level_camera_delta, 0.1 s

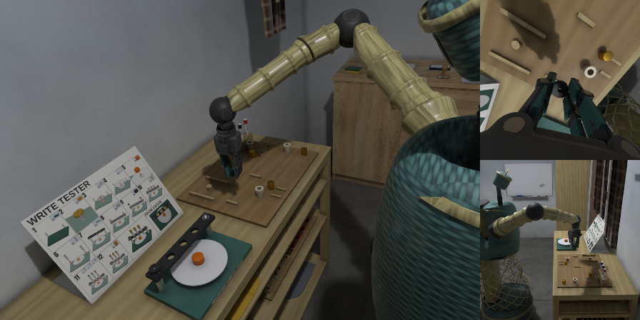R -110 650 985, 0 100 0, 95 0 -31, 25. Base. Camera 794, -7 53 85, 99 13 0

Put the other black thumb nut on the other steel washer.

R484496470499482500475 B500500500
